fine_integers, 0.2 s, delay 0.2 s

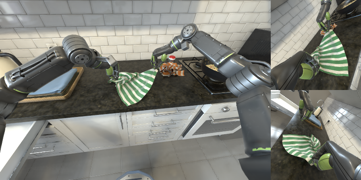R 615 -178 1072, 6 11 -99, 35 93 12, 0, tips 15 40 124, 21 50 126, 4 53 127, -12 47 122, -27 49 109. L 517 63 1071, 10 -6 -99, -87 48 -12, 0, tips 15 -47 122, 22 -56 126, 4 -48 124, -13 -51 122, -28 -53 109. Base. Head -5 42. Camera 107 -8 1357, 74 -6 -67, -9 -100 0
61530,-17757,107153,5511,30495,1817,0,1545,4027,12422,2086,5025,12560,442,5280,12663,-1246,4666,12196,-2712,4909,10875,51719,6270,107104,-15601,26514,-1568,0,1526,-4705,12208,2215,-5609,12588,359,-4786,12424,-1262,-5066,12194,-2805,-5304,10946,0,0,0,-877,7337

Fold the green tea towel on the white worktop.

60806,-17082,108992,6047,30269,2158,49,1949,7414,10595,1881,2904,11585,491,4081,12038,-1244,4652,12191,-2791,4991,10871,51607,7185,108838,-15458,26505,-1852,0,1414,-4555,12169,2181,-5458,12562,356,-4942,12486,-1261,-5073,12193,-2798,-5312,10946,-3,-11,1,-906,7354
